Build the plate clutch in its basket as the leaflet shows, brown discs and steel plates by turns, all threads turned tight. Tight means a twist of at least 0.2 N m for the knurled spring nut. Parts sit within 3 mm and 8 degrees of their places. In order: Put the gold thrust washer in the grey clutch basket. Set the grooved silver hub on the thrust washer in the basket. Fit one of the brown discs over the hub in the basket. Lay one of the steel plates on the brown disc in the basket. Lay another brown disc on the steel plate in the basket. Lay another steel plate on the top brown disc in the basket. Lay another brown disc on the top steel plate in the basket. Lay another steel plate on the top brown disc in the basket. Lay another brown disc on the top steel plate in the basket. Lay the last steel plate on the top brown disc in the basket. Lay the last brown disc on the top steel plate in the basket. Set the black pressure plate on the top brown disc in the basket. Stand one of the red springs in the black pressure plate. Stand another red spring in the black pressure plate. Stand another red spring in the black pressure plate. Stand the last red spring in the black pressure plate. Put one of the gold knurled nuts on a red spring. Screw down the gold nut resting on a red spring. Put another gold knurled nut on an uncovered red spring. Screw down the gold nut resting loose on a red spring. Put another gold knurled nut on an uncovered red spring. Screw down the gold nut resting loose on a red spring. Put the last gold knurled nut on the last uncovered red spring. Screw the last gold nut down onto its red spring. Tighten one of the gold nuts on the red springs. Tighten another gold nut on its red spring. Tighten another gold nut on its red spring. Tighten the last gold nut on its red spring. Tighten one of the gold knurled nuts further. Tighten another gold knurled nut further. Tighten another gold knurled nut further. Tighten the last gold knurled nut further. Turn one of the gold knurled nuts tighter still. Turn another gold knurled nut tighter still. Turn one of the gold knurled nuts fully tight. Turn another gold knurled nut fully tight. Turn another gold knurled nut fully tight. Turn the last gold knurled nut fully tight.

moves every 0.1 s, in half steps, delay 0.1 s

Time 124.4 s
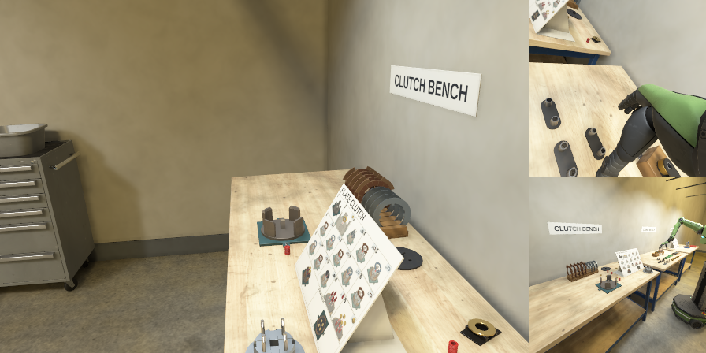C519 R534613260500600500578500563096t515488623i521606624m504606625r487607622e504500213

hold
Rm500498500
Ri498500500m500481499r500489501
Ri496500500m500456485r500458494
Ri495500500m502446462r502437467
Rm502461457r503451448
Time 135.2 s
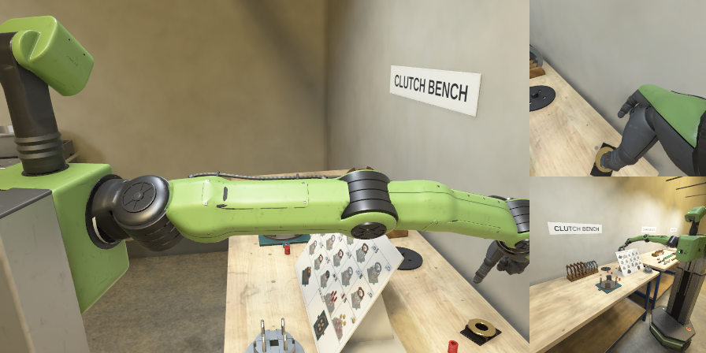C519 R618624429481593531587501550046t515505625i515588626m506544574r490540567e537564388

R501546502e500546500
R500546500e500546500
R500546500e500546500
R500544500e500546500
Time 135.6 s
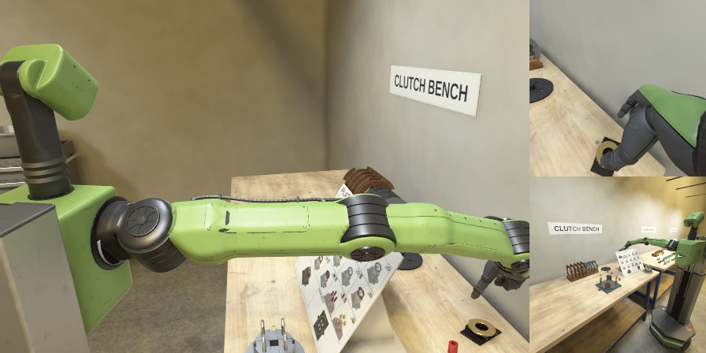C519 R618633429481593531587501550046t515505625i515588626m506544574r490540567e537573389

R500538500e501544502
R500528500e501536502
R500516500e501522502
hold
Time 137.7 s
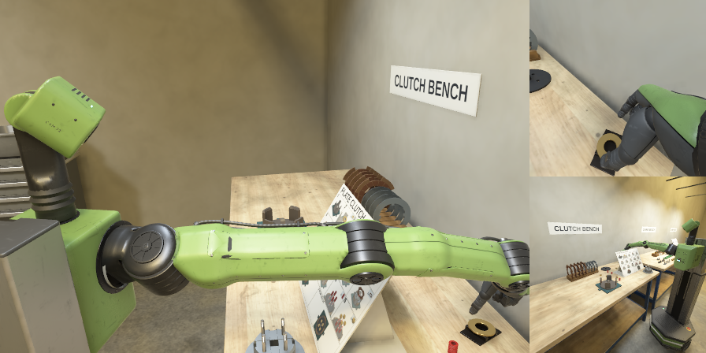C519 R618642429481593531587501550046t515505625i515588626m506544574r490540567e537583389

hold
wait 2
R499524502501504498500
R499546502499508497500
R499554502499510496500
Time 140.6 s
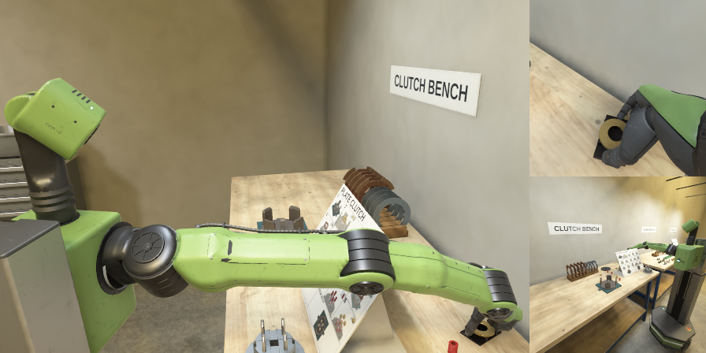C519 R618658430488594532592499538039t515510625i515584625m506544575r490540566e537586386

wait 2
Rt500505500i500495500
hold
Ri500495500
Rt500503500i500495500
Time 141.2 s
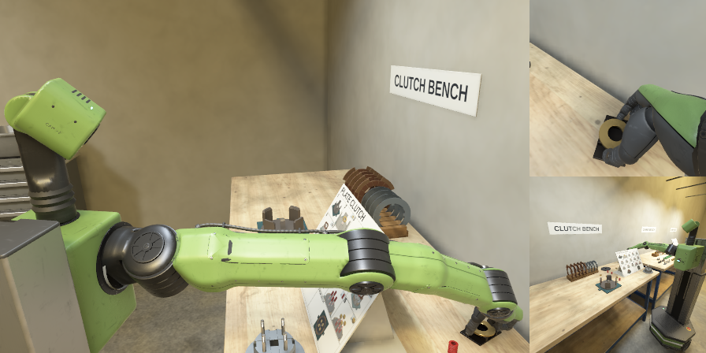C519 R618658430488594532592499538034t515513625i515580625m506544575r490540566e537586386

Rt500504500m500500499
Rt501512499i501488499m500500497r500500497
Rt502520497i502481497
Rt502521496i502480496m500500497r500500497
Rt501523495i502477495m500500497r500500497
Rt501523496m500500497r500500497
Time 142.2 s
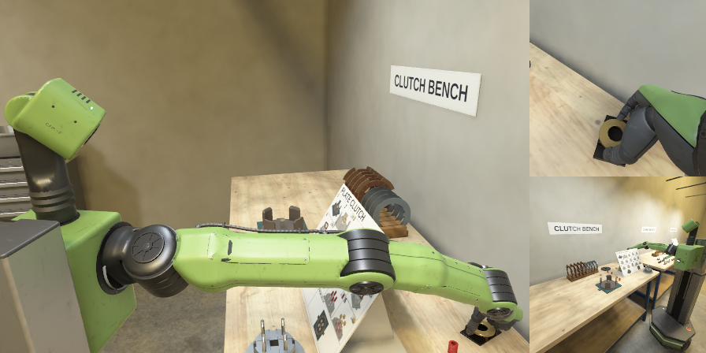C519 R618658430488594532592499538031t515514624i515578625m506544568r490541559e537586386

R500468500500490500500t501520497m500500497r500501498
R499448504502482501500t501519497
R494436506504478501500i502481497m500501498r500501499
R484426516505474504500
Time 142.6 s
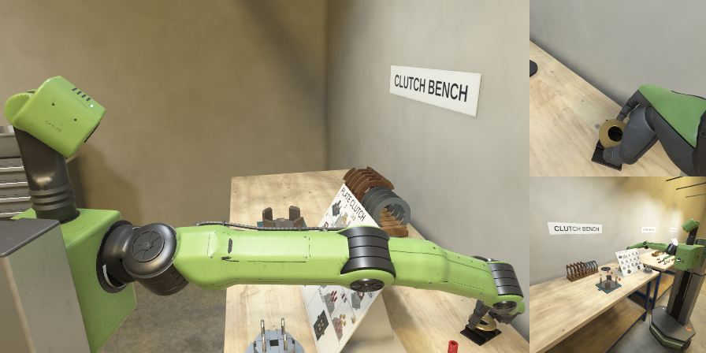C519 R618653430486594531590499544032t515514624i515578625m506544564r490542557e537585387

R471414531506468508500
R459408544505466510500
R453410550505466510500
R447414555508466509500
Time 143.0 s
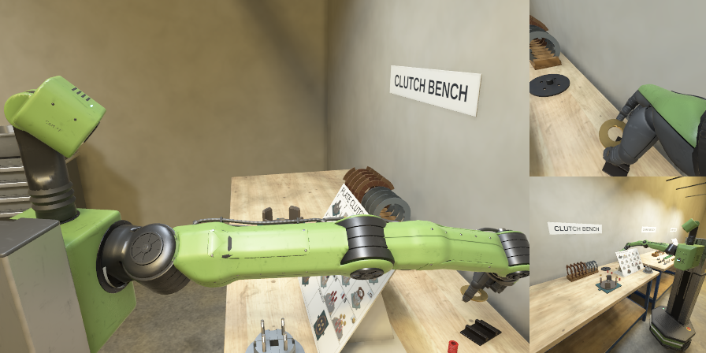C519 R613636436475592531578501562032t515514624i515578626m506545563r490543556e537581391

R445418554508466507500t500518497
R445418554507466504500
R443418553505466504500
R439418554506466502500
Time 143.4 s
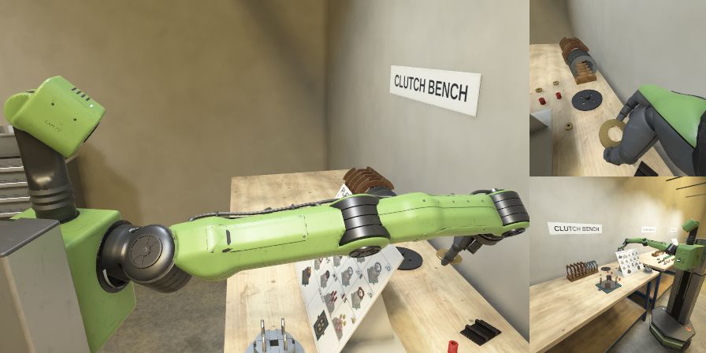C519 R602618447464589527561500579032t515514624i515578626m506545563r490543556e536574396

R437420554504464499500
R435422553506464495500
R433424552504464495500
R430428556504464493500
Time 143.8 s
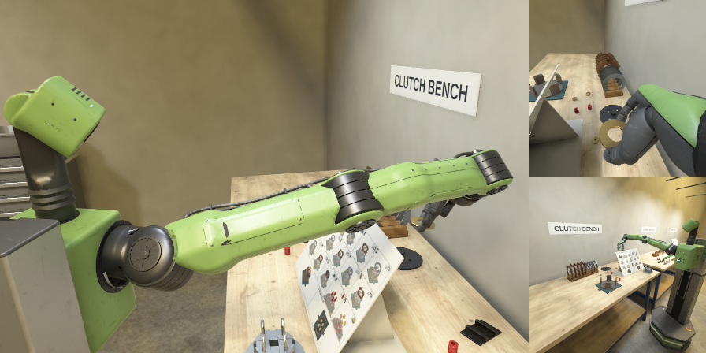C519 R589602458458589520539497592032t514514624i515578626m506545563r490543556e534565401

R425434558503464490500
R419444563501464490500
R414456565497464489500
R414470565495468488500
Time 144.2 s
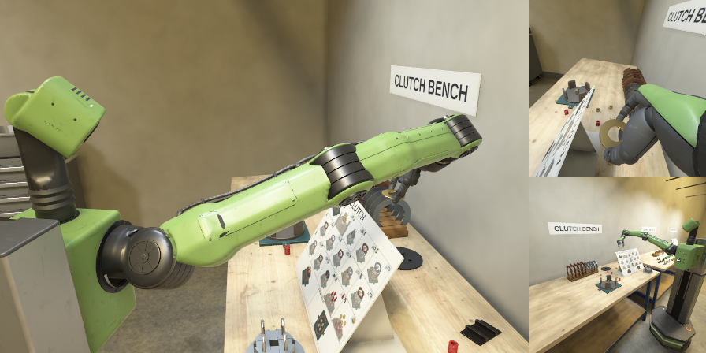C519 R574588470460591511513494599032t514514624i515578626m506545563r490543556e530554406

R415486563493470489500
R424498554492476491500
R441502540495484494500
R466504523497490497500
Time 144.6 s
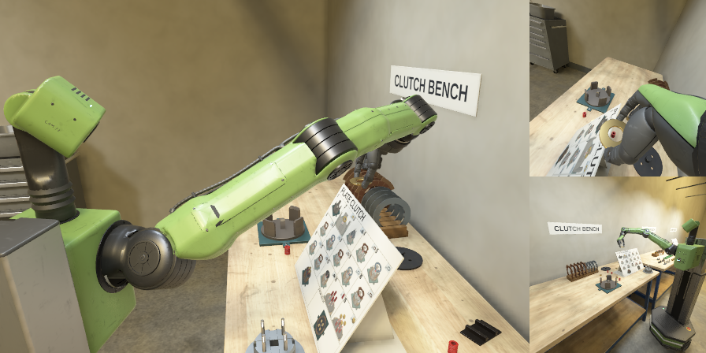C519 R557584483467594498491499600032t514514624i515578626m506545563r490543556e524545413

R485502508
hold
hold
hold
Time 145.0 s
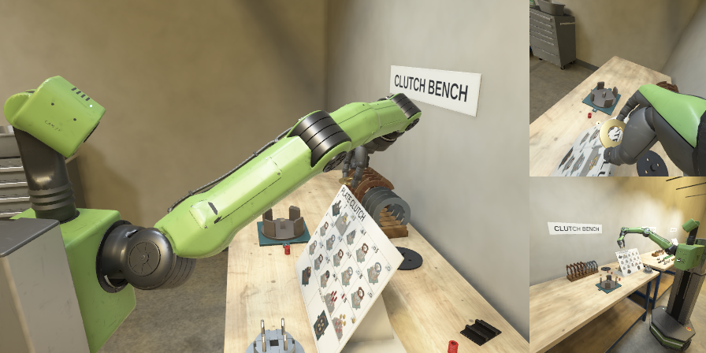C519 R552585486469595495486501599032t514514624i515578626m506545563r490543556e523543414

B500500503
B500500513
B500500527
B500500541
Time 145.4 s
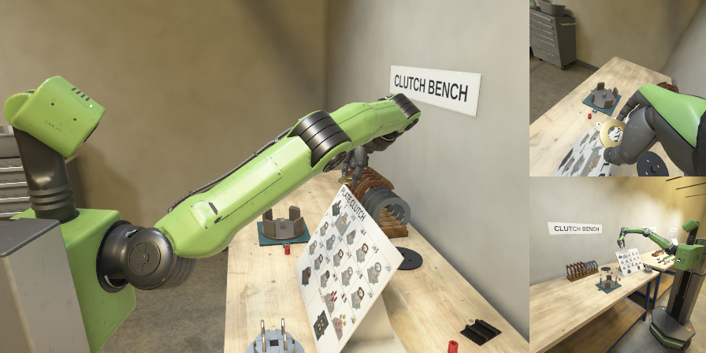C519 R551585487468595495485501599032t514514624i515578626m506545563r490543556e522543415

R496500505 B500500553
B500500563
R497498503 B500500571
R497498501 B500500575
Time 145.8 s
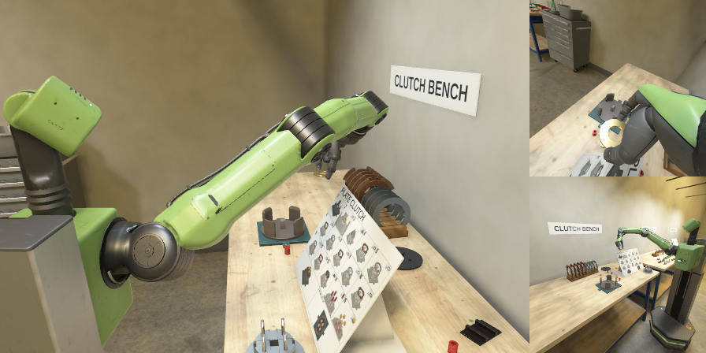C519 R535585507470595490471501596032t514514624i515578626m506545563r490543556e517543431

B500500578
B500500577
B500500574
B500500567
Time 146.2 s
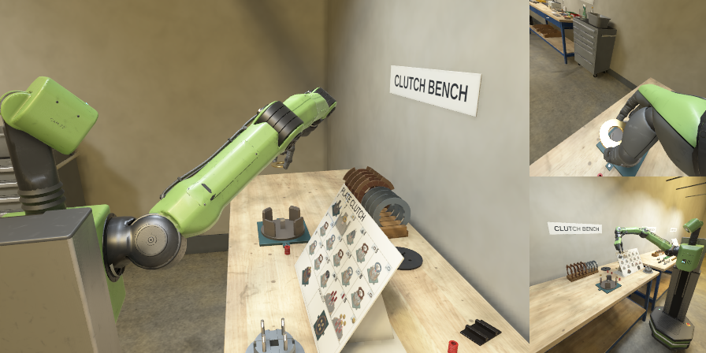C519 R504585533473595483451501587032t514514624i515578626m506545563r490543556e504543455

B500500559
B500500548
B500500535
R503498497 B500500521
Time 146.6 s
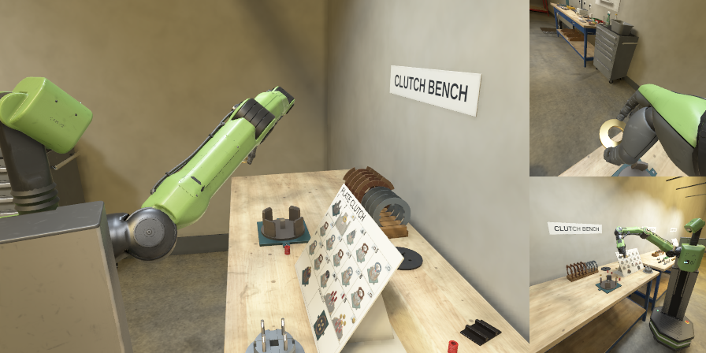C519 R476585547476595479436501577032t514514624i515578626m506545563r490543556e490543471

Rt502518498i502482497 B501500508
R504500499 B504500501
R503500500 B509500499
B516500499
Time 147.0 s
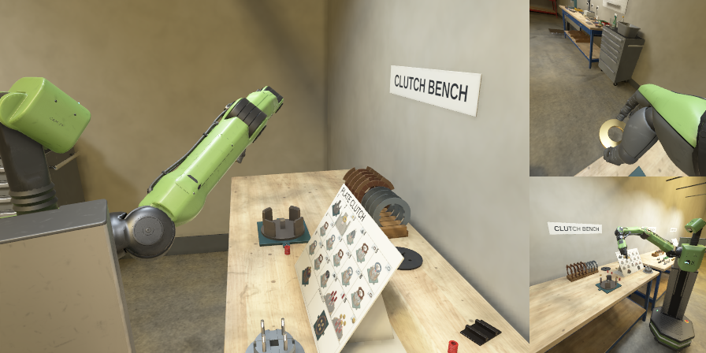C519 R471585550477595478433501574032t515514625i515578626m506545563r490543556e486543474

R497500502500500500500 B522500500
B528500500
B534500500
B540500500
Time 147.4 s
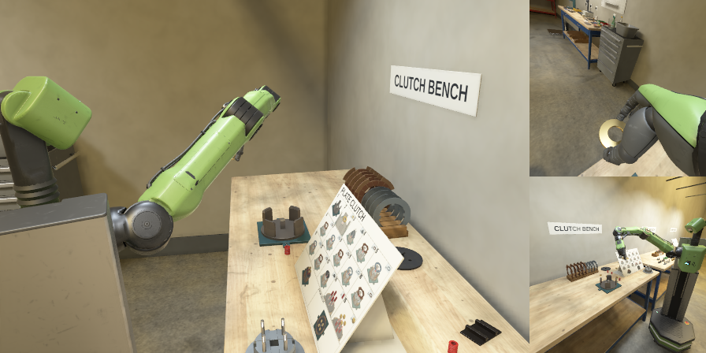C519 R468585558477595478433501575032t515514625i515578626m506545563r490543556e483543482

B545500500
B550500501
B555500501
B559500500
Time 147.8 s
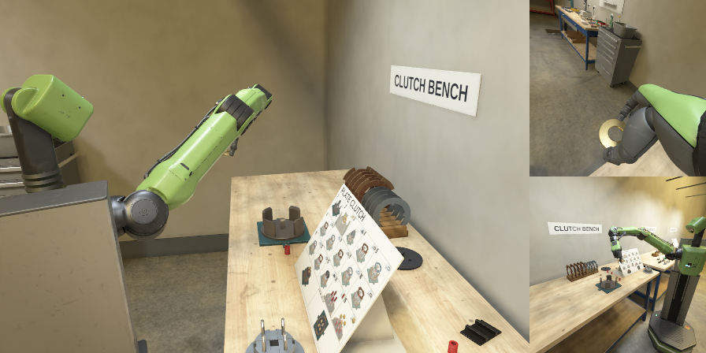C519 R461585575476595478433500575032t515514625i515578626m506545563r490543556e477543499

B562500500
B565500500
B569500500
R498500501 B572500500
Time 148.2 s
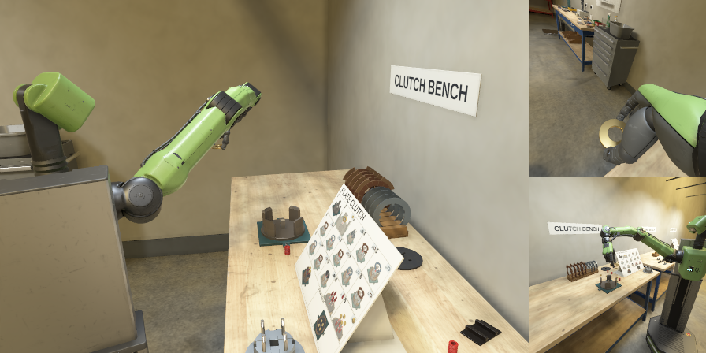C519 R452585599476595478433501574032t515514625i515578626m506545563r490543556e467543523

B574500501
B575500501
B576500500
B577500500
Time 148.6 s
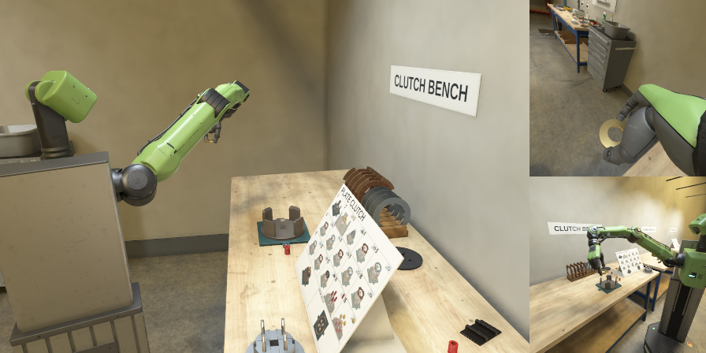C519 R440585628477595478433501574032t515514625i515578626m506545563r490543556e456543552

B577500500
B576500501
B575500500
B574500500
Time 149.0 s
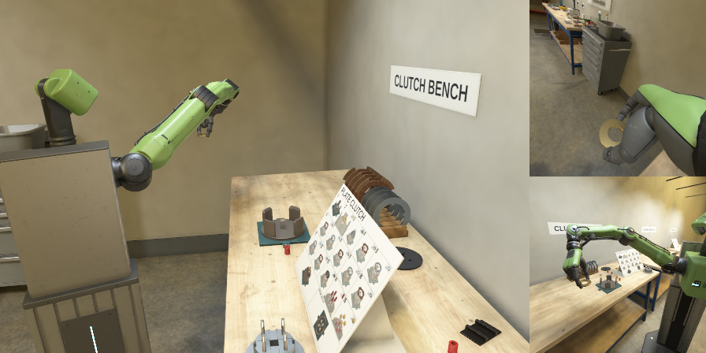C519 R428585658477595478433501574032t515514625i515578626m506545563r490543556e444543582

B572500500
B569500501
B566500501
B563500500
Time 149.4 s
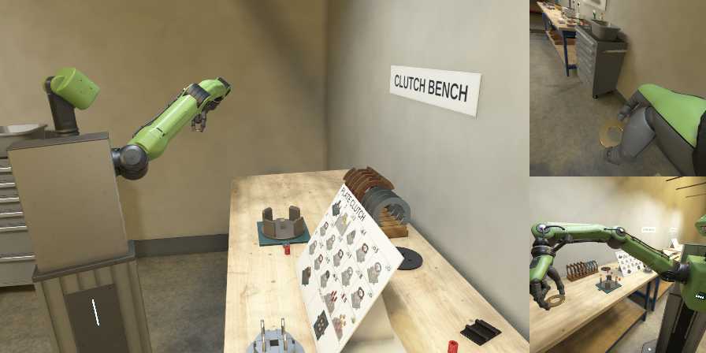C519 R417585686477595478433501574032t515514625i515578626m506545563r490543556e433543610

B559500500
B555500500
B550500500
B545500500
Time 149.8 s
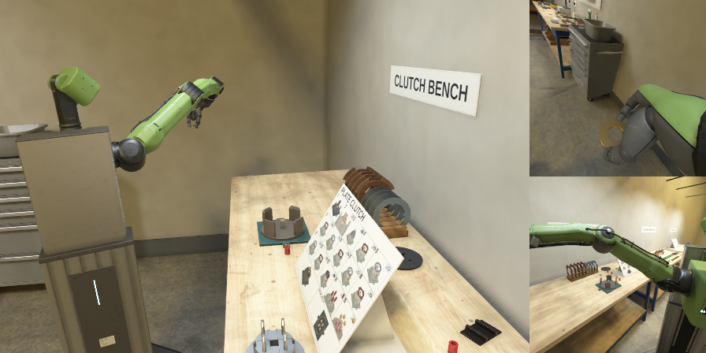C519 R407585710477595478433501574032t515514625i515578626m506545563r490543556e423543633

B540500500
B534500500
B529500500
B523500500
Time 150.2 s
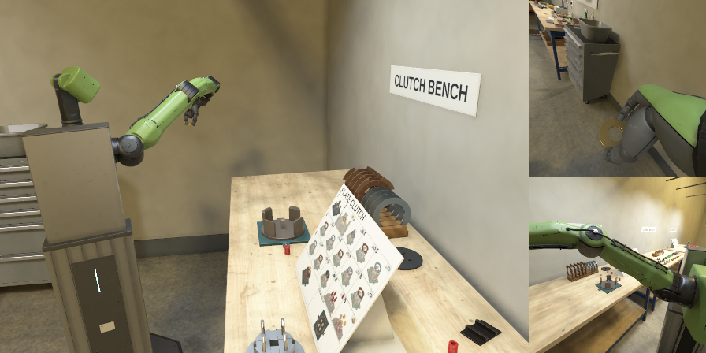C519 R401585726477595478433501574032t515514625i515578626m506545563r490543556e417543649

B517500500
B510500500
hold
B500500496
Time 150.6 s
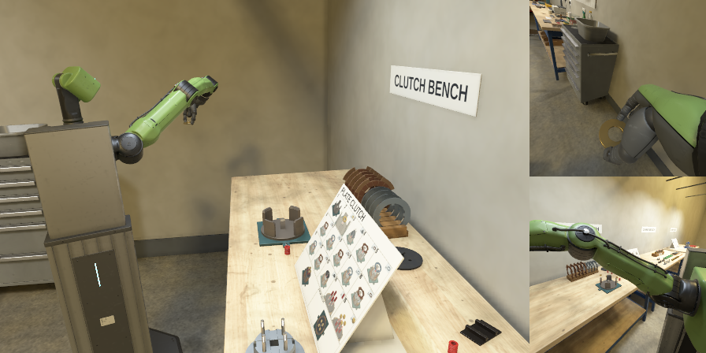C519 R398585733477595478433501574032t515514625i515578626m506545563r490543556e414543657

B500500487
B500500477
R503500500 B500500467
B500500459
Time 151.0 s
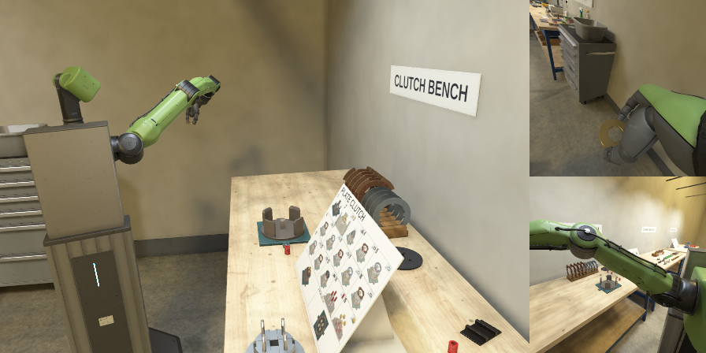C519 R403585731476595479435501576032t515514625i515578626m506545563r490543556e417543654

R503498497 B500500450
Rt500518497 B500500443
R501498499 B500500436
B500500430
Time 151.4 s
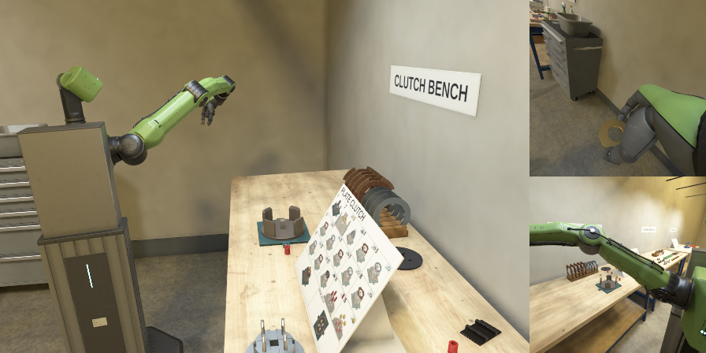C519 R426585720473595482447501585032t515514625i515578626m506545563r490543556e428543642

B500500425
B500500421
B500500418
B500500416
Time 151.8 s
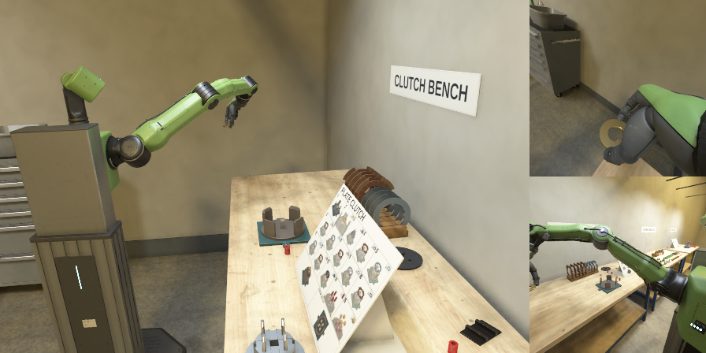C519 R456585697470595489466501594032t514514625i515578626m506545563r490543556e442543620

R501498498 B500500415
B500500415
B500500416
B500500418
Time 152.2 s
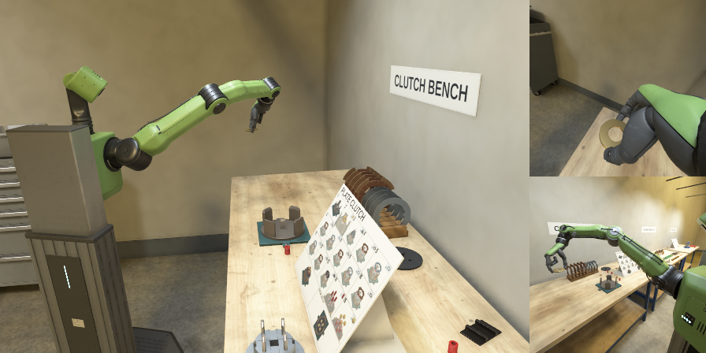C519 R484585663468595496490501599032t514514625i515578626m506545563r490543556e452543592

R498500502 B500500422
B500500427
Rt502517497 B500500432
R498498502 B500500438
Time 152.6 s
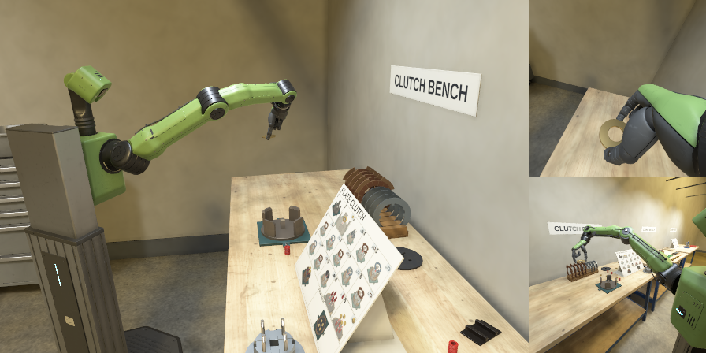C519 R502585626468595504513501599032t514514625i515578626m506545563r490543556e454543565

B500500446
Rt502519497i502481496 B500500454
R498498504t502520497i502480496 B500500462
Rt502521497 B500500470
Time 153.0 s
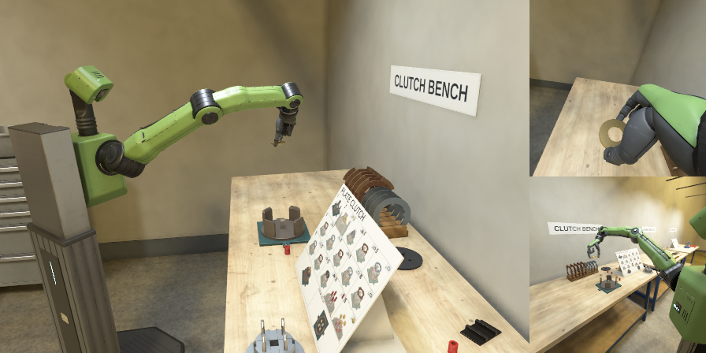C519 R509585598469595509529500596032t515514624i515578625m506545563r490543556e452543546

Ri502479496 B500500480
R498500502 B500500490
R499500504i502480496
R499500504t501520497i503481497
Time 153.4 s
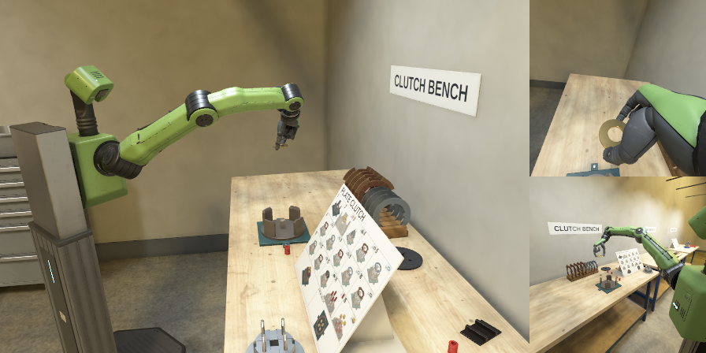C519 R511585587470595511535500594032t515514625i515577625m506545563r490543556e451543538

hold
Rt501518497i502482497
Rt501519497
Rt501520497i501481496
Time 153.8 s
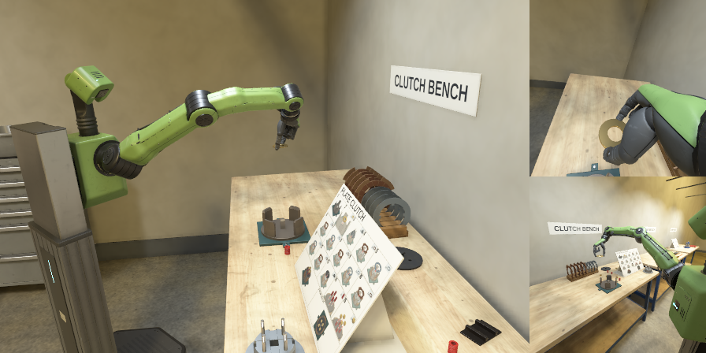C519 R511585588470595511535501594032t515514625i516578626m506545563r490543556e451543538

hold
hold
R500502498
R500520492500498502500
R503544483500496502500
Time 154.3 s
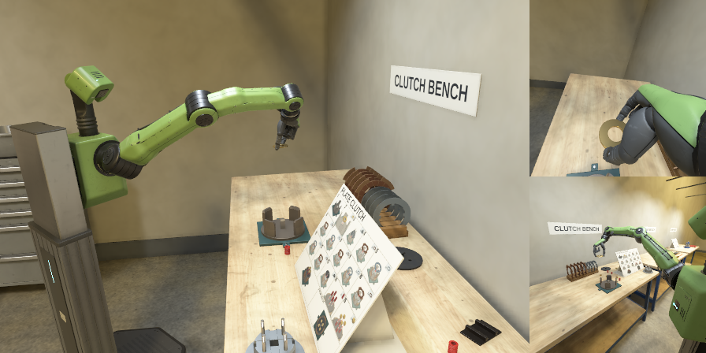C519 R511585588470595511535501594032t515514625i515578625m506545563r490543556e451543538

R505570475503494504500t501519497i502482497
R504586467503494504500
R503594463503496504500
R503596463501498504500
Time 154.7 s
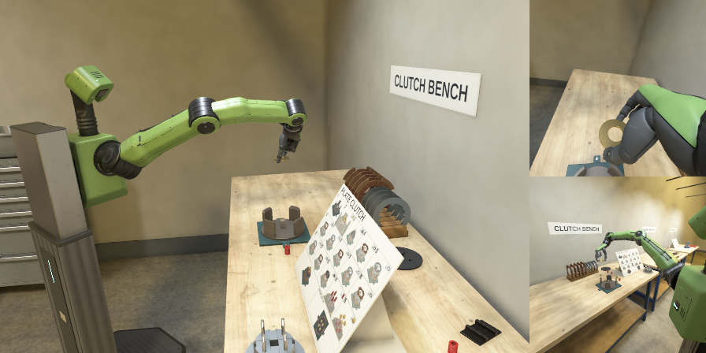C519 R511598583467594511531500595032t515514625i515578625m506545563r490543556e453549535

R501598463
R499596464
R495596462
R493594461
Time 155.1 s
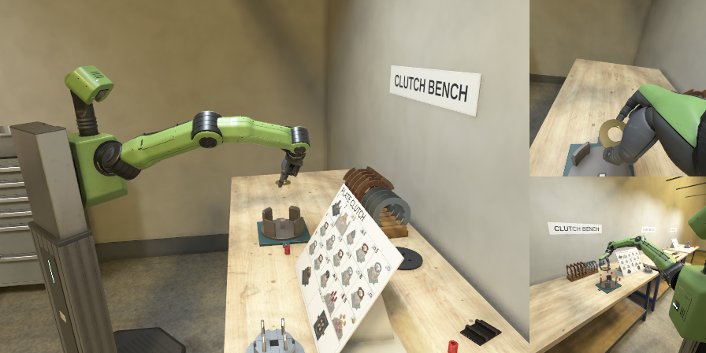C519 R512619575465593511531500595032t515514625i515578625m506545563r490543556e456559529

R492586467500502498500
R491576475500504498500
R493558487500510498500
R497544496500512500500
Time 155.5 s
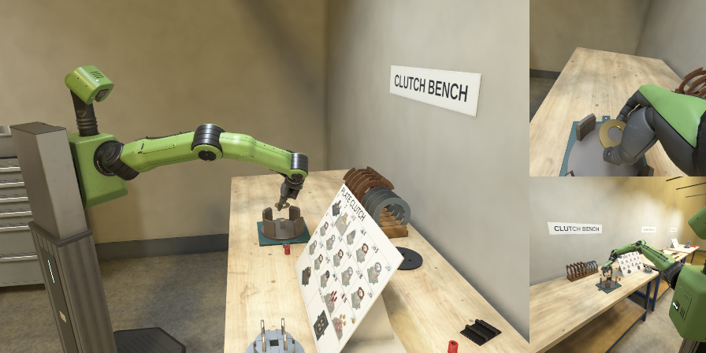C519 R510637568466593511532500595032t515514625i515578625m506545563r490543556e456567524

R500534500500512500500
R502530500500512500500
R502516500
hold
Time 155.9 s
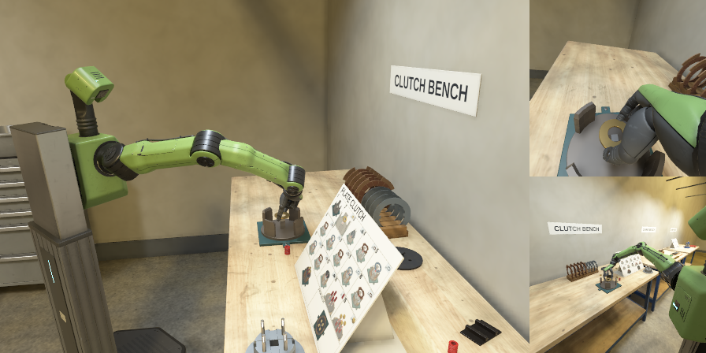C519 R510646567467593514540500592032t515514625i515578625m506545563r490543556e456570521

hold
hold
R500500502
hold
R498502500500502500500
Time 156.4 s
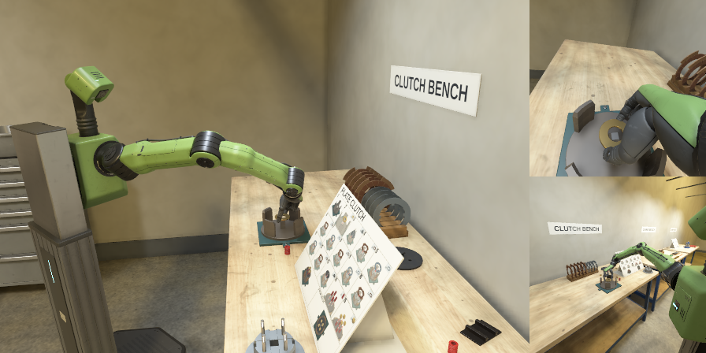C519 R510646567467593515541500591032t515514625i515578625m506545563r490543556e456570521

R498504500500504500500
R500506500500504500500
R500506500500504500500
R500506500500504500500
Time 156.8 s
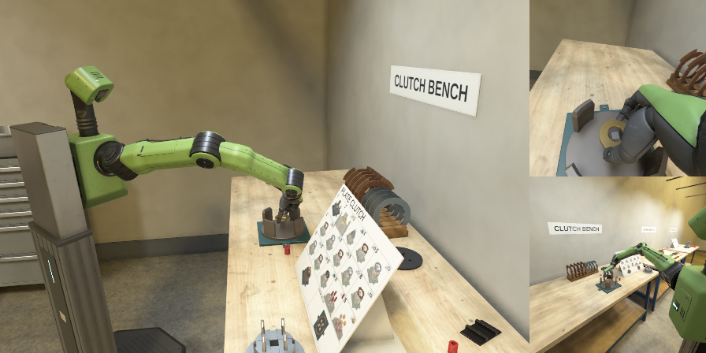C519 R510647567467593515543500590032t515514625i515578625m506545563r490543556e456571521

R500506500500504500500t500518497
R500506500500504500500
R500506500500504500500
R500506500500504500500
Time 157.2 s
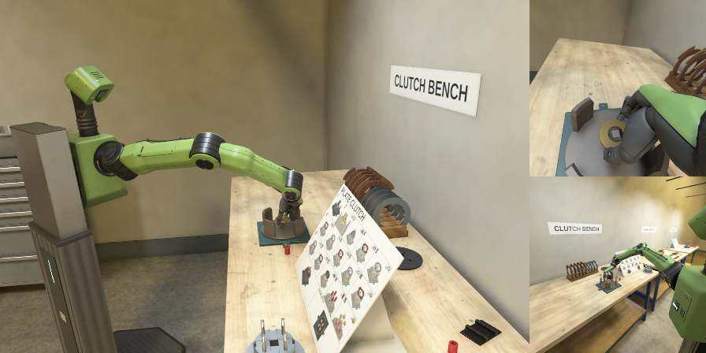C519 R510649567468593516545500589032t514514624i515578625m506545563r490543556e455571520

R500506500500504500500
hold
Rt501519497
hold
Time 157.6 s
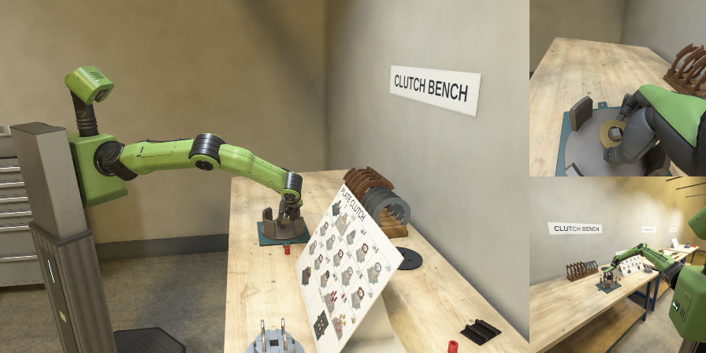C519 R510650567468593517547500588032t514514624i515577625m506545563r490543556e455572519

hold
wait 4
R500504500500502500500
R500508500500504500500
R500510498500506500500
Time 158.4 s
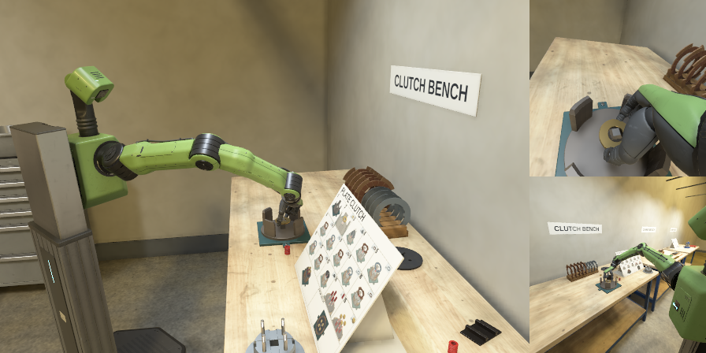C519 R510650567468593517548500588032t514514624i515577625m506545563r490543556e455572519

R500510498500506500500
R500512500500506500500
R500512500500506500500
R500510500500506500500
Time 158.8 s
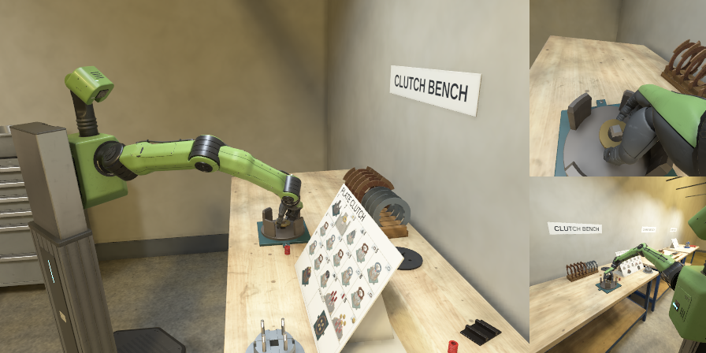C519 R510653567469593519551500586032t514514624i515578625m506545563r490543556e455573518

R500510498
R500510498500504500500
R500510500498506500500t501515498i501486498
Rt500505500i500495500
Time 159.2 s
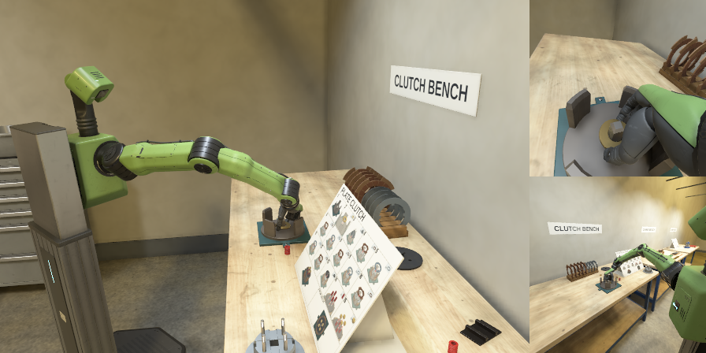C519 R510655566469593520554500584032t514514624i515578625m506545563r490543556e455574517

Rt500499500i500501500
Rt500498500i500502500
Rt500497500i500504500
Rt500496500i500505500
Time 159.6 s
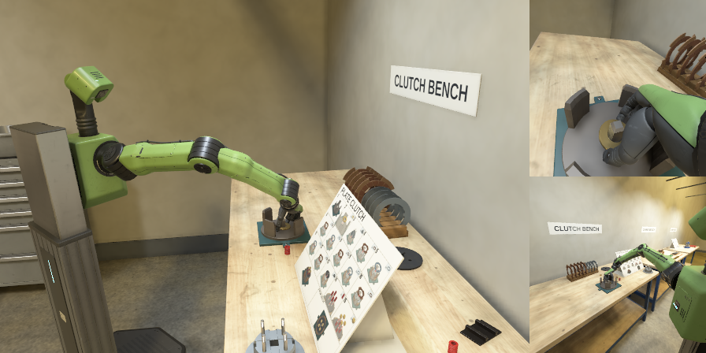C519 R510655567469593520556501583035t515512625i515579625m506545563r490543556e455574518

Rt500493500i500510500m500499505r500498504
R498502500t500493500i500510500m500498507r500499505
Rt500494499i500508499m500499507r500500506
Rm500500506r500499506
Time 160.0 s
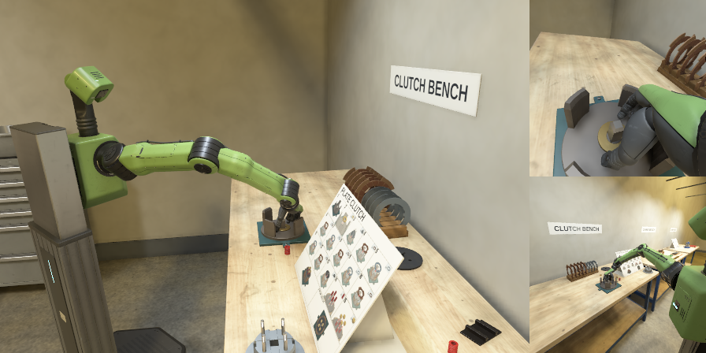C519 R510656567469593520556501583045t515506625i515587626m506543567r490541559e455574518

Rt500504500i500496500r500499505
Rt500515500i500485500m500501500r500499501
Rt501522499i501478499m500500497r500500497
Rt500514499i501485499
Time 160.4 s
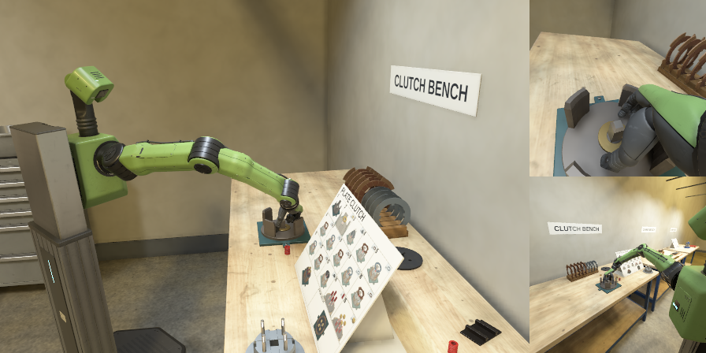C519 R510656567469593520556501583042t516508624i515586625m506544573r490540565e455574518

Rt500509499i501493499m500500497r500500497
Rt498498501i499503501m500500497r500500497
Rt499497501i499504501r500501498
R500500500m500500501r500500501
